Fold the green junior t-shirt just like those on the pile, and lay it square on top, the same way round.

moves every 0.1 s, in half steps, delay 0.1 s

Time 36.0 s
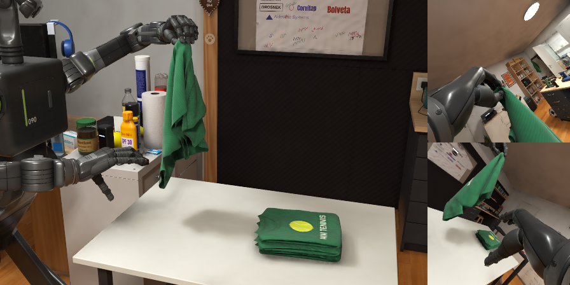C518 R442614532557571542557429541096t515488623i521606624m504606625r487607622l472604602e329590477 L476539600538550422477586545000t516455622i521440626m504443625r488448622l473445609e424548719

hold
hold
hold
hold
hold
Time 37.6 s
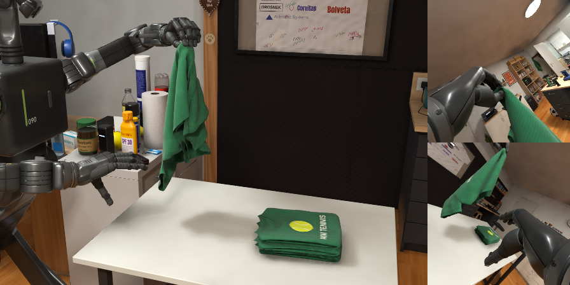C518 R442617528557573538562432539096t515488623i521606624m504606625r487607622l472604602e328589477 L478540594539551423476586545000t516455622i521440626m504443625r488448622l473445609e429549715

R502514484498510505500 L510508467502496499500
R504514483498510505500 L509508466502496499500
R504514483496510506500 L508510464500496500500
R503516481496510506500 L507510462500496500500
R503516481496510506500 L507512462500494500500
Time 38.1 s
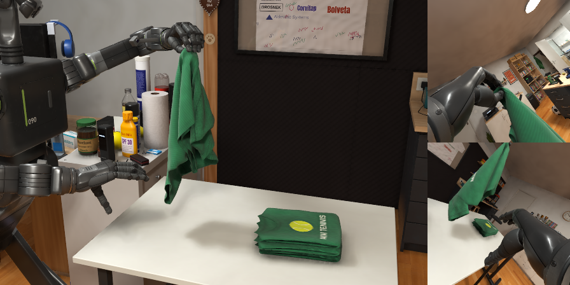C518 R443621524556577532568436535096t515488623i521606624m504606625r487607622l472604602e328586476 L481543584542552425474586545000t516455622i521440626m504443625r488448622l473445609e436550706

R503516481498510505500 L505510463500494500500
R503516481498510505500 L504512463
R503518481497510508500 L503512462500496500500e518498461
R505516481497512508500 L500514461502494499500e517496460
R505516481496512506500 L498512461502494499500
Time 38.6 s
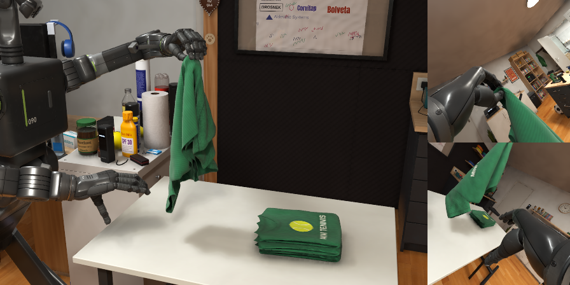C518 R444626518554581525575441530096t515488623i521606624m504606625r487607622l472604602e329583476 L483547574545552427472585544000t516455622i521440626m504443625r488448622l473445609e441552697

R503516481496510506500 L499514463501496502500
R501518482497510508500 L497514464501496502500
R503518481497510508500 L496514462501496502500
R503518481496510506500 L495512463503496501500
R503518481496510506500 L495514465503496501500
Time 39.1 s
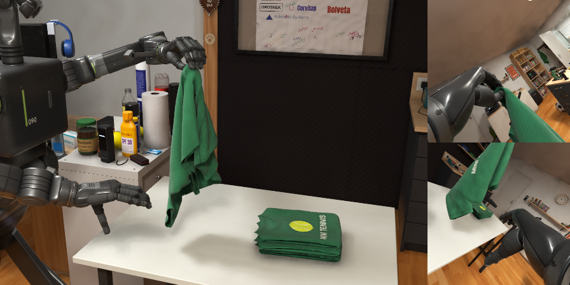C518 R445632512550585517582447523096t515488623i521606624m504606625r487607622l472604602e334573475 L483551562547554430469584544000t516455622i521440626m504443625r488448622l473445609e446552684

R503514481496510506500 L494516467
R503514481497510508500 L494516467500496500500e508500464
R502514484499510507500 L493514470501496502500e507500462
R502514486498510505500 L492512471501496502500e505498463
R502514486496510506500 L492514471501496502500e506504464
